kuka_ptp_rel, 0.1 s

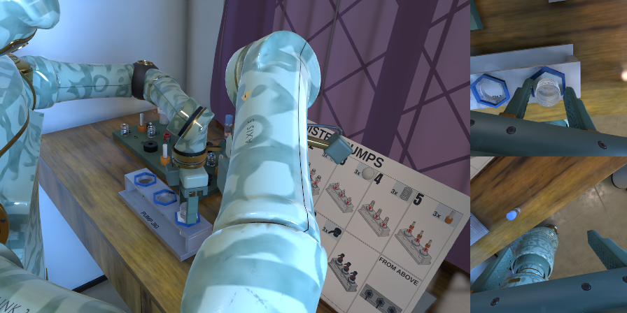R joints 126 53 -82 116 -117 134 -163, 441 -233 283, 0 0 -100, 0 -100 0, 110. L joints 95 30 -84 117 121 -115 126, 441 87 86, -1 -1 -100, 2 -100 1, 46. Torso joints 198. Base. Camera 275 -570 614, 32 81 -50, 94 -33 8

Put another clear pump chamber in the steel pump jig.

L: PTP_REL {A1 1.43, A2 0.04, A3 0.05, A4 0.21, A5 1.58, A6 -0.22, A7 0.39}
